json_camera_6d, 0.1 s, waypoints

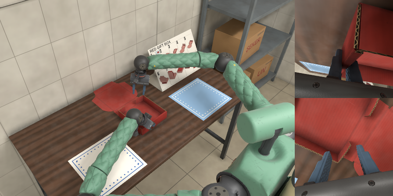R -54 -36 1663, -9 79 60, -99 -11 -1, 50. L 28 153 1580, 46 27 85, -69 -49 53, 9. Base. Camera 1214, 0 -74 -68
{"right": {"position": [-0.054, -0.036, 1.663], "rotation": [-0.053, 0.600, -0.798, -0.994, -0.106, -0.013], "gripper": 0.050}, "left": {"position": [0.028, 0.153, 1.580], "rotation": [-0.553, 0.832, 0.042, -0.692, -0.487, 0.533], "gripper": 0.009}, "base": [0.000, 0.000, 0.000]}

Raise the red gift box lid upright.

{"right": {"position": [-0.068, -0.039, 1.671], "rotation": [-0.140, 0.601, -0.787, -0.987, -0.145, 0.065], "gripper": 0.050}, "left": {"position": [0.030, 0.154, 1.579], "rotation": [-0.554, 0.832, 0.040, -0.693, -0.486, 0.533], "gripper": 0.000}, "base": [0.000, 0.000, 0.001]}
